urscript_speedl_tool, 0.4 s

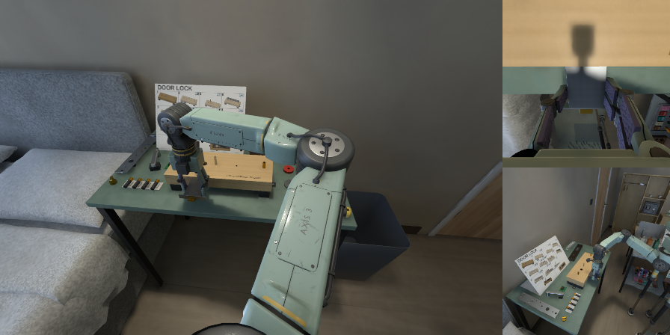R -187 473 466, 0 100 1, 99 0 -11, 57. Base. Head -16 40. Camera 549, 0 64 77, 100 0 0

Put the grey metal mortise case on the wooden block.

speedl(in_tool([0.025, 0.000, 0.002, 0.00, 0.00, 0.00]), a=5)
rq_move(153)
set_base([0.000, 0.000, 0.000])
set_head([0.00, 0.00])
